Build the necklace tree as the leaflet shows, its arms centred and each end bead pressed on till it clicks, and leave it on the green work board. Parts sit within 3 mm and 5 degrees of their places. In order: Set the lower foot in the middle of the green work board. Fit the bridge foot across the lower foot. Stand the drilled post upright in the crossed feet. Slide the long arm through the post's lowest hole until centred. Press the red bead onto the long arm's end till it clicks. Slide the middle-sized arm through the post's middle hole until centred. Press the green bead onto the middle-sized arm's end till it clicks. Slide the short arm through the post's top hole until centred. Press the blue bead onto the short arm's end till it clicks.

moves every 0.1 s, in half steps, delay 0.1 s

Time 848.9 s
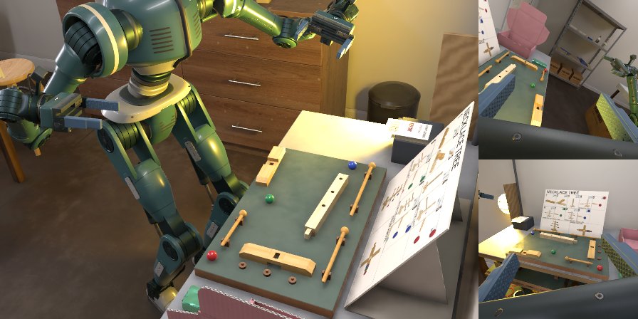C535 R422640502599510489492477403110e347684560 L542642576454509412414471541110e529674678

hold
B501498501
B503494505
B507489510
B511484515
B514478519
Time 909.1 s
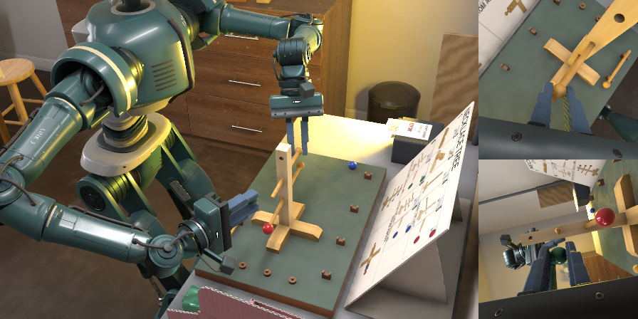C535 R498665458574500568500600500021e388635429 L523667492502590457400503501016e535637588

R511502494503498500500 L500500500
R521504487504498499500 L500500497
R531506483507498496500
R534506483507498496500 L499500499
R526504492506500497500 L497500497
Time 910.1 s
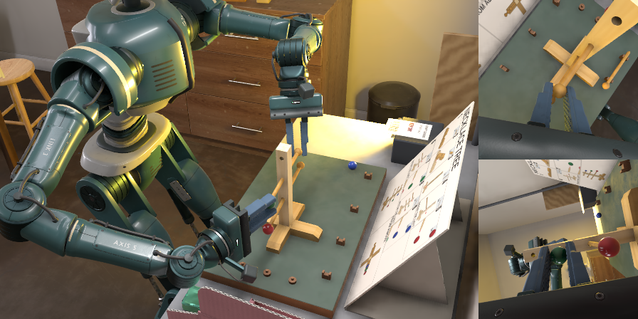C535 R506666456572494569503600506021e396645429 L522667491503590457400503501016e534637587

R504500510 L499500496
R506500511 L497500494
R506500511 L497502491
R506500514500498500500 L494502489
R505500517 L492502486
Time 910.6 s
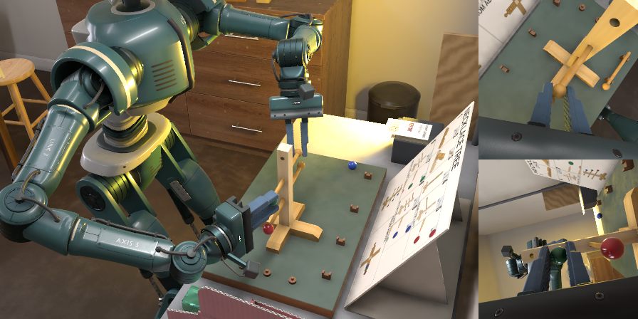C535 R507666458573494568503600506021e396645429 L522667491503590457400503500016e534637586

hold
R503500514 L492500491
R501500510 L494500497
R499500504 L497500500
R497500500e501494499 L500500503
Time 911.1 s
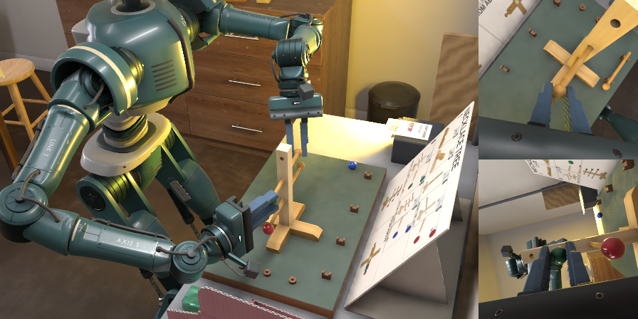C535 R507666458572494569503600506021e396645429 L522667491503590457400503500016e534637586

R499502499e503490497
Re501496499
hold
hold
R499500496 L500500500
R497500494 L500502497
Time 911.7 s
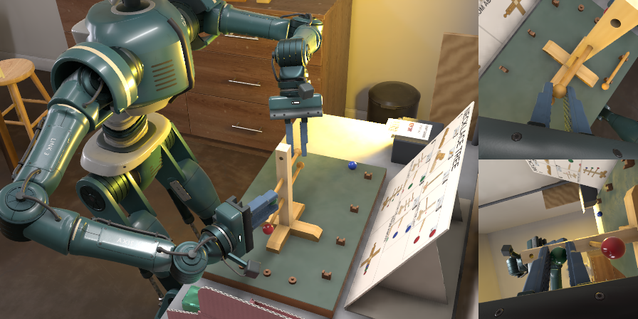C535 R507666458572494569503600506021e397644429 L522667491502590456400503501016e534637586

R497502491 L499502496
L499502496
R499502496
hold
hold
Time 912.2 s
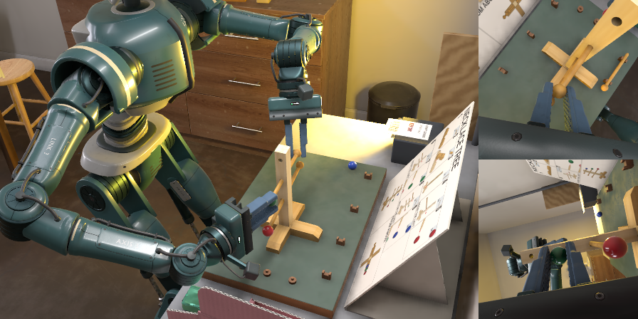C535 R507666457572494569503600506021e397644429 L522667490503590456400503501016e534637586

R499502496 L500502497
R497502494 L499502496
R497502494 L497502494
R497502494 L497502494
hold
hold
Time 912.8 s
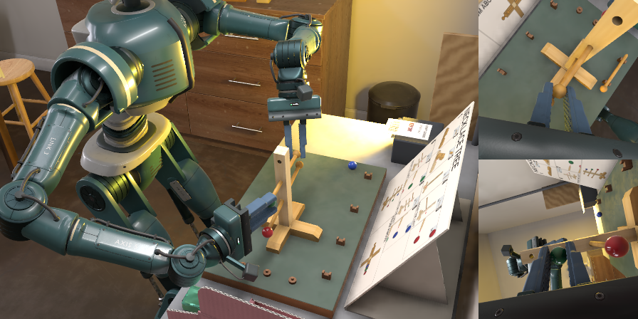C535 R506666456572494569503600506021e396644429 L521667489503590456400503501016e534637585

hold
R500502497 L500502497
R499502496 L499504496
R497502494 L497504494
hold
L499502496
hold
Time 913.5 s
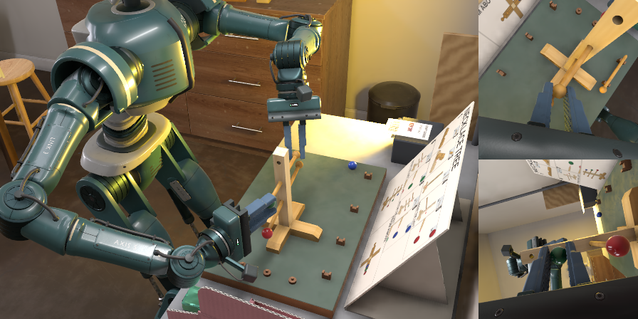C535 R506666456572494569503600506021e396644429 L521667489503590456400503501016e534636584

hold
hold
R499502499500500500521 L500504497500500500514
hold
hold
hold
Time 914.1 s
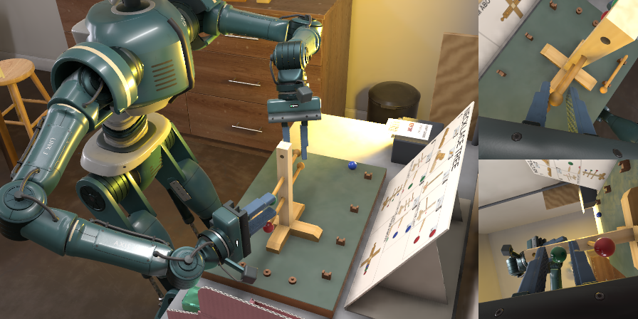C535 R506667455572494569503600506038e396644429 L521668488503590457400503501030e533637583

hold
hold
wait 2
R496500496 L499492504
R489500489 L500484508
R478500480 L498472516
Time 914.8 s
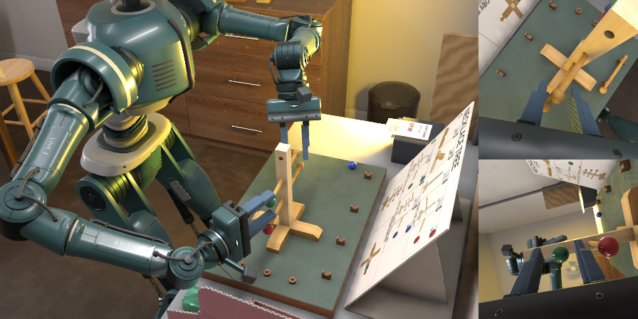C535 R505666454572494569503600506042e395643429 L521666489503590457400503501030e534636584

R472496477497500500495 L493464521
R476478487490498501500 L480466528
R483458503484496501500 L461474535
R491438523477494503500 L442488543499500501500
R501428538472494503500 L427502549
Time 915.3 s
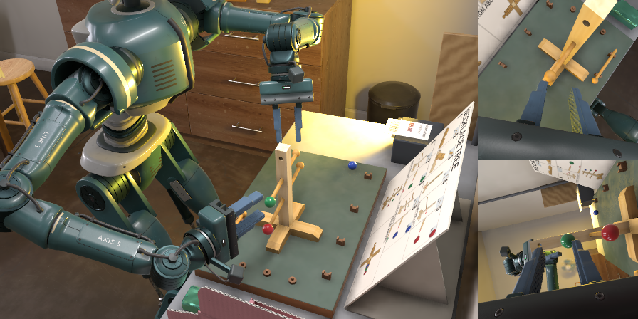C535 R499660452571501571502600497037e390634429 L514658496503590456400503501030e535633589

R511426551466492502500 L422518552500500503500
R516432557465492504500 L420530550
R521442561466492502500 L423538547
R523454564466492502500 L429544545
R530464565466494502500 L432552542500500503500
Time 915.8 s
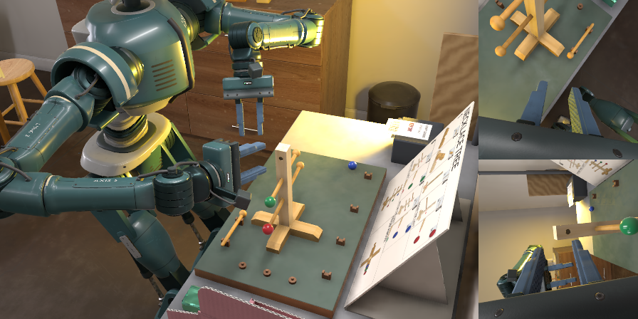C535 R503642468565526572501594465037e393632428 L493665510501589455400502501030e535638592

R535474567467494504500 L435558542
R537484570467492504500 L439560538
R540494570466492502500e593500492 L446558533
R543504570466494502500 L460544525499502501500
R546510570466494502500 L474528517
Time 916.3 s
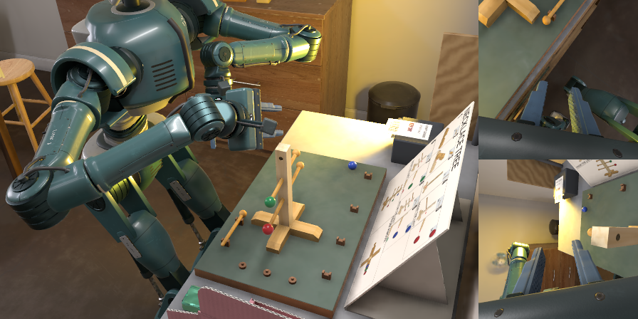C535 R513637487559550563503577437037e416634425 L476681520500589455400501501030e533648591

R549518570466492502500 L489514508
R550528568466492502500
R552536567465494504500
R552542564466494502500
R552550558466494502500
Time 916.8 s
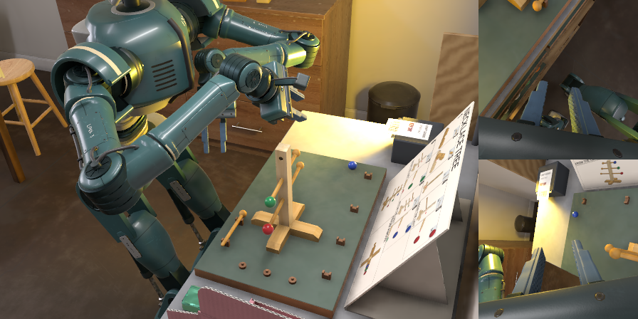C535 R526644506554570547507552415037e446630433 L474683521500589454400501501030e532650591

R550558554467494504500
R552564550467492504500
R552572547466492502500
R551576540467494501500e567496563
R548580534470494501500
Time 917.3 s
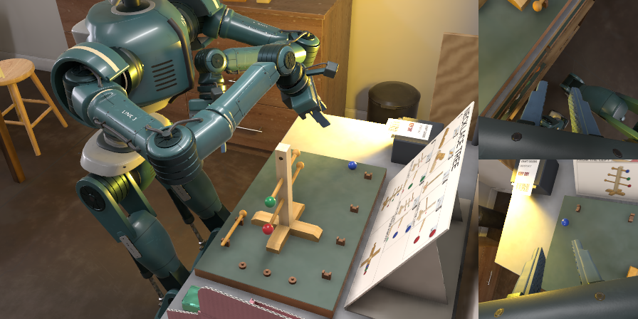C535 R541662521550583526512523403037e469629449 L474683521500589454400501501030e532650591

R545584529472494503500
R541586522475494503500
R538586516482496501500
R535580510492498500500
R527562507497498500500
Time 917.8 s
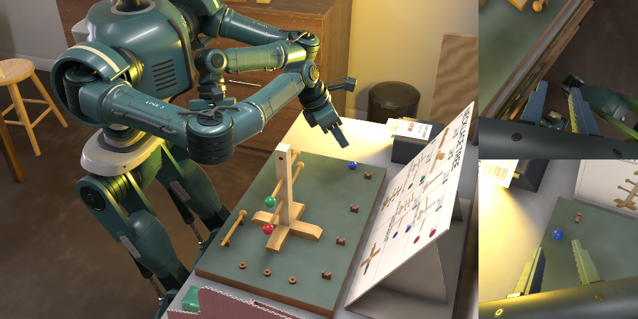C535 R554686528548587509517501401037e480635464 L474683521500589454400501501030e532650591

R516540504
R507520501500500500500
hold
hold
R499502499
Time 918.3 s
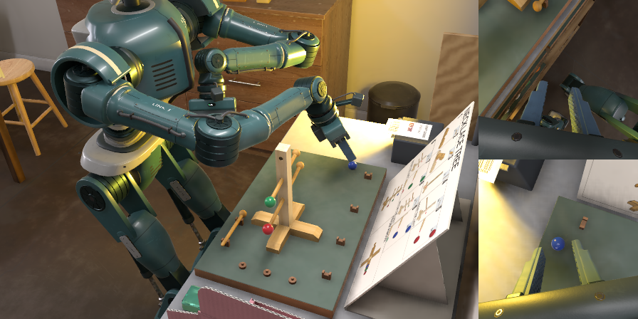C535 R556692529548588508517500401037e480638467 L474683521500589454400500501030e532650591

hold
hold
R506516503
R511532506
R515540507
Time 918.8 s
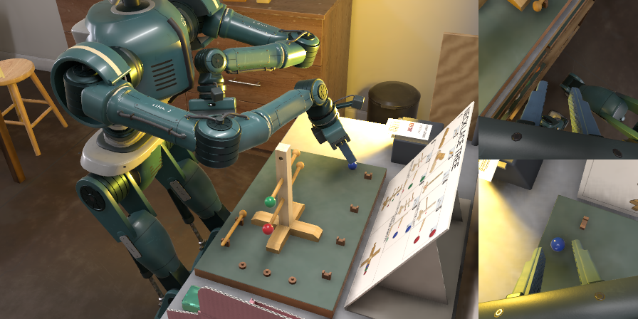C535 R557695529548588508517500401037e481640468 L474683521500589454400500501030e532650591

R516538504
R511528503
R508514500
hold
R500502500
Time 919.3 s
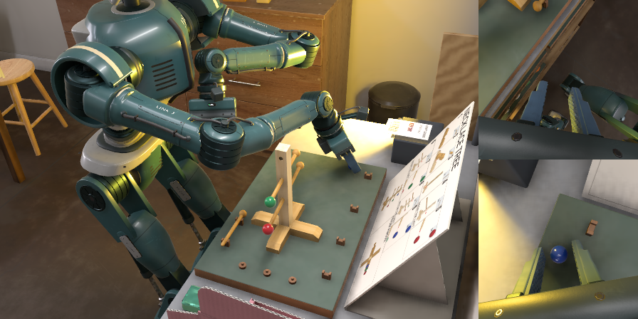C535 R560702530548588508517500401037e482643471 L474683521500589454400500501030e532650591

R500500500500500500463
hold
hold
hold
hold
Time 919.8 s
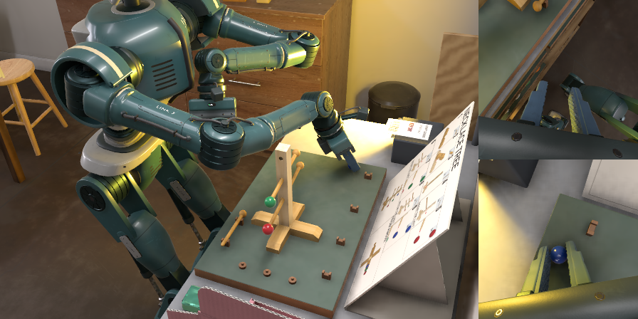C535 R560702530548588508517500401022e482643472 L474683521500589454400500501030e532650591

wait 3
R500494500
R497484500
R489466497504502499500
R476450493510502499500
R459440487516504499500
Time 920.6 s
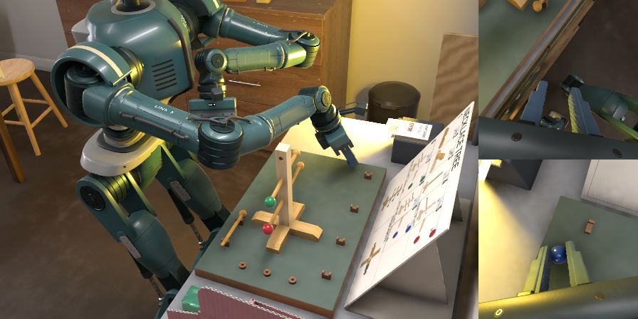C535 R557695529548587511516504401022e480640467 L474683521500589454400500501030e532650592

R444434485521506499500
R435430482525508497500e453480426
R431428478527508496500
R428428475528508497500
R431432472530508499500
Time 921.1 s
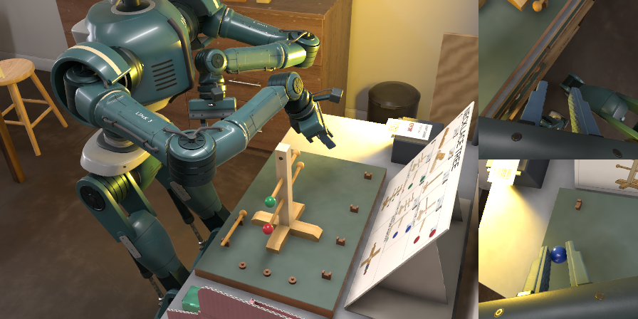C535 R539675523552581527510526404022e466636447 L474683521500589454400500501030e532650592

R431434470531508497500
R432436468533508496500
R435438463535508496500
R437442458535510496500
R441448457535510496500
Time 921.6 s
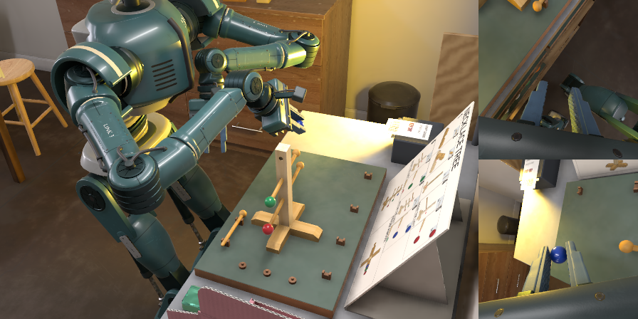C535 R521658513558567546503554416022e441636431 L474683521500589454400500501030e532650592

R447454457535508496500 L500500497
R451460453535508496500 L506504489
R454466447535510496500 L513510473
R458472446535510496500 L523518452
R462478444534508495500 L530522434
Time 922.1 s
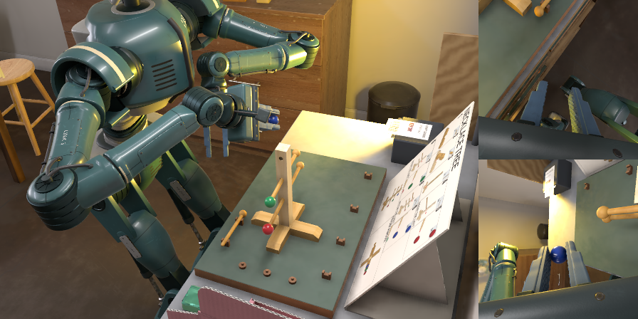C535 R507647500565547560499579439022e410635425 L477686515500589454400501501030e532650590

R469486440534508495500 L536526423
R474492439535510496500 L538528418
R478496438535510496500 L538528421
R481502438533508496500 L535524430
R485508436531508495500 L526518447
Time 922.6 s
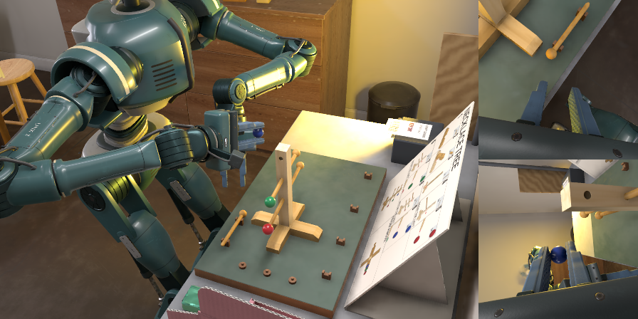C535 R500645483571524566497595468022e388629429 L487693494500589455400501501030e529652581

R491514433531508495500 L516512465
R495520432533510496500 L507506482
R498522432531510495500
R501520446526508495500
R502514465517504497500
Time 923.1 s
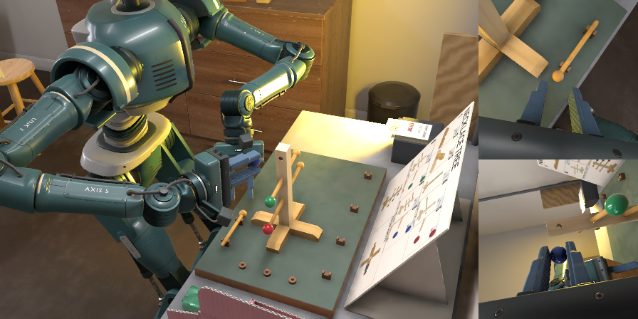C535 R499650465578503563499600497022e384627430 L490695489500589455400501501030e528652579

R502506484507502499500
R500502497
hold
hold
R500500500 L501516493
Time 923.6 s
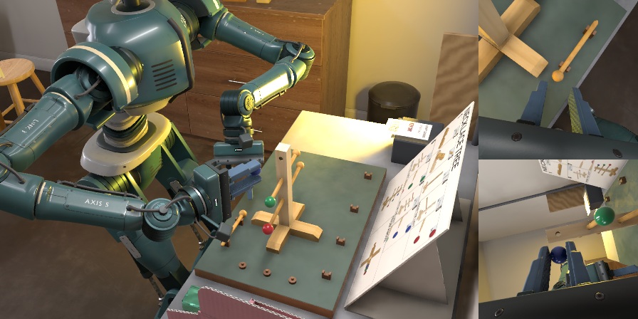C535 R499651463578500562500600500022e385627430 L490695489500589455400501501030e528652579

L503530486
L502536482
L502536482
L500528486
L500516492
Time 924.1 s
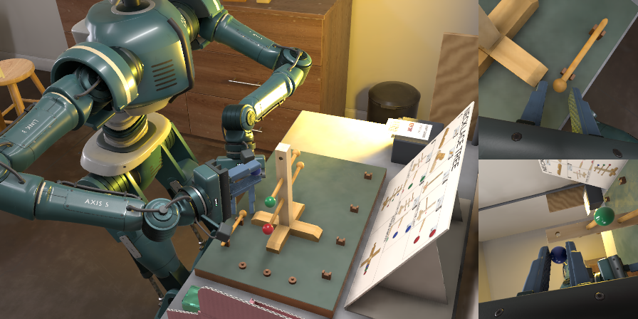C535 R499651463578500562500600500022e385627430 L490703485500589454400501501030e525656576

L500510497501500501500
hold
hold
L500504500500500500470
hold
